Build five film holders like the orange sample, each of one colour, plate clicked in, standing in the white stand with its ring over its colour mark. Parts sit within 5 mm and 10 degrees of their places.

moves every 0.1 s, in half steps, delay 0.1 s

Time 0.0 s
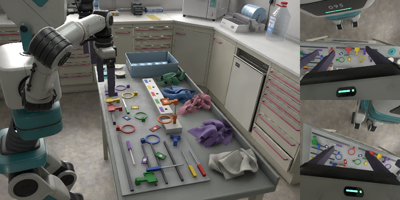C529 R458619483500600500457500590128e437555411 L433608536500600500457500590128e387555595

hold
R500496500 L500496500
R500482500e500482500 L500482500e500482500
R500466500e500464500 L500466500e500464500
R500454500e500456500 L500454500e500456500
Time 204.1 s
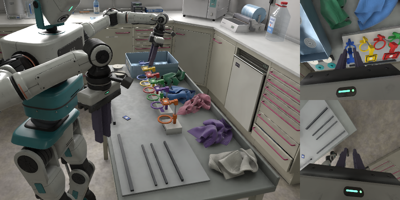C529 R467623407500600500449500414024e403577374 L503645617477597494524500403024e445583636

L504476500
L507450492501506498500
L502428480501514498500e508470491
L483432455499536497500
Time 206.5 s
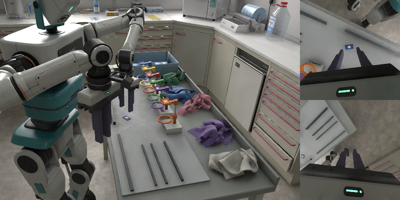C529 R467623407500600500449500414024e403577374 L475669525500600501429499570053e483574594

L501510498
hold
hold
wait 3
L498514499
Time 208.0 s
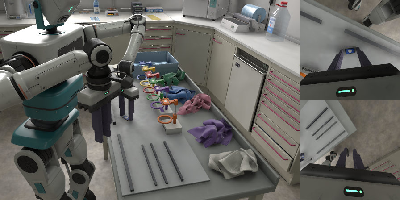C529 R467623407500600500449500414024e403577374 L475681524500600500429500570053e485581591

L500500500500500500483
hold
hold
hold
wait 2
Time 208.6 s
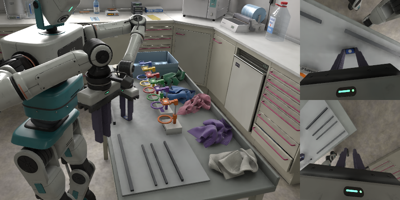C529 R467623407500600500449500414024e403577374 L475681524500600500429500570039e485581591

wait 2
L500490500
L499476502500498500500
L495448509500494500500
L490424517500484500500e478454529
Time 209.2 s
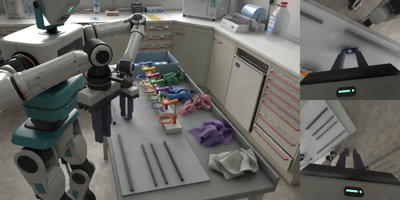C529 R467623407500600500449500414024e403577374 L475679524500600500428500570039e485580592

L482416538500458500500e465450556
L474418559499434502500e448462579
L477428575499422502500e435476594
L486436582499416502500
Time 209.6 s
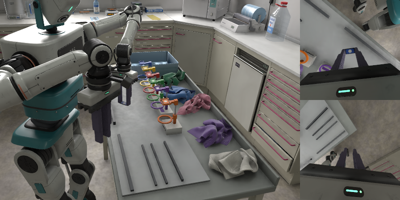C529 R467623407500600500449500414024e403577374 L471661532500600499411501546039e477571604

L494444587499414502500
L501450592501414503500
L508454596502416501500
L514458597500416500500
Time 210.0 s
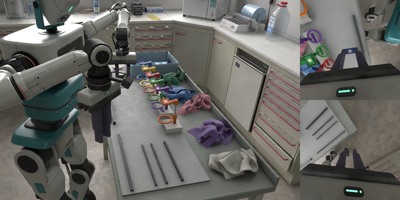C529 R467623407500600500449500414024e403577374 L469649551500600497401500484039e458573627

L520464600500414500500
L526468601502414501500
L533470601503414499500
L536474600503414499500
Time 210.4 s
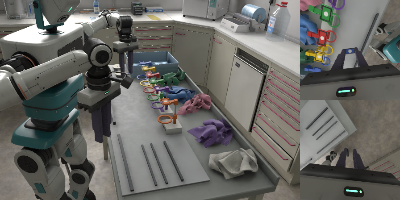C529 R467623407500600500449500414024e403577374 L473640572502600496430499429039e437587639

L537478601503414499500
L544484603503416499500e472532504
L548490603503418499500e479526504
L551496602503426499500e487516502
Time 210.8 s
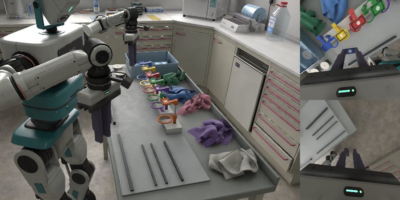C529 R467623407500600500449500414024e403577374 L482635596504600498493499400039e427598642

L546508590503452499500e493510500
L540520573503476499500
L527520544
L512516519
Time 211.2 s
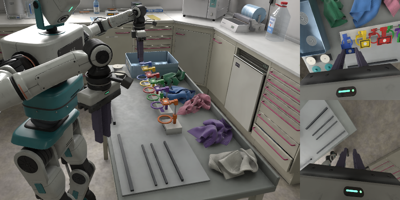C529 R467623407500600500449500414024e403577374 L490636612505600500524499403039e426599642

hold
L501504503
hold
hold
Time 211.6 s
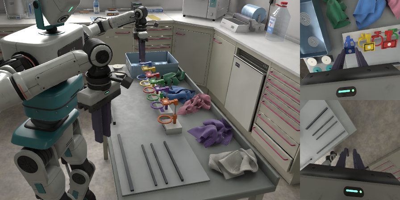C529 R467623407500600500449500414024e403577374 L492638614505600501524500403039e425600642

hold
L500506500
L499510502
L499512502
L502510501
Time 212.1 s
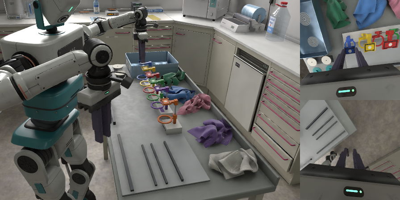C529 R467623407500600500449500414024e403577374 L492640614505600501524500403039e425600642

L502506501
L500504500501500498506
hold
hold
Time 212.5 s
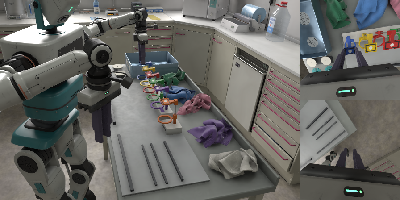C529 R467623407500600500449500414024e403577374 L492641615505600501524500403039e424601642

hold
hold
hold
hold
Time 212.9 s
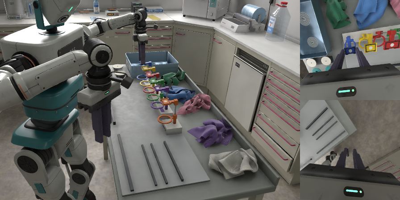C529 R467623407500600500449500414024e403577374 L492641614506600501524500403045e424601642

hold
L503496499502500492460
L504492500504500481460
L506492501507500469460
L506492501510500459469
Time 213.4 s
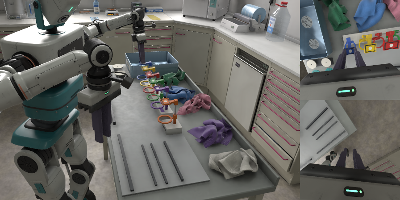C529 R467623407500600500449500414024e403577374 L492640615515599504524500403020e422603642

L506494501509500457500
L506496501508500458500
L504506500505500475500
L502514501502500492500
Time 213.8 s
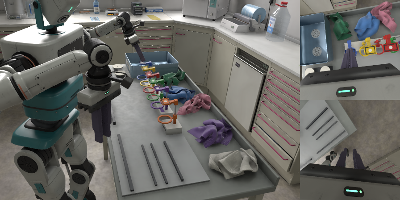C529 R467623407500600500449500414024e403577374 L494639615544589511524500403000e408614640

L502518501
L500518500
L500524500
L502526501
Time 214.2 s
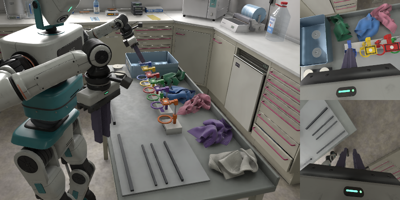C529 R466623407500600500449500414024e403577374 L493641615546588511524500403000e405616639

hold
hold
hold
L503506502
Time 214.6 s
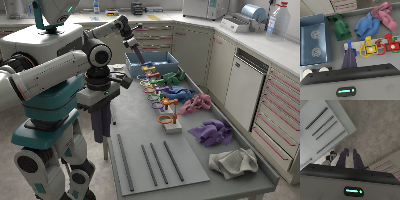C529 R466623407500600500449500414024e403577374 L493642615546588511524500403000e404616639

L503494502
L502470504499500506500
L497442505497498512500
L487420513494498526500e564426517
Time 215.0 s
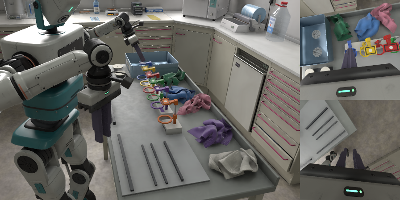C529 R467623407500600500449500414024e403577374 L494637615543590511524500403000e406614640

L480414518492500537540e571410514
L485438514493502531540e554434507
L489468510496500519540e532468501
L491482511497498512540e516478500
